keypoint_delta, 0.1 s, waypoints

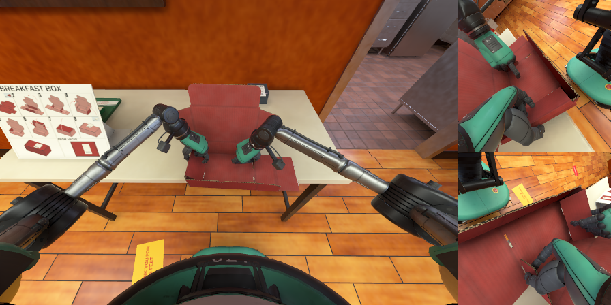R 92 514 364, 33 86 39, -89 43 -18, 27, tips 19 31 124, 18 44 123, -1 102 124, -10 43 56, -22 42 51. L -134 493 348, -26 96 1, -96 -26 0, 24, tips 15 -23 124, 13 -81 125, 6 -44 70, -10 -41 62, -21 -40 56. Base. Head 0 48. Camera 1349, 0 79 62, 100 0 0

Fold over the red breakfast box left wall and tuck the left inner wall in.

R500513501495503492523492497t500528488i503481490m503505501r500499500l501499502 L473508500552516496524500496t500499500i502512500m500500500r500500499l500500499 B500500500 E502500
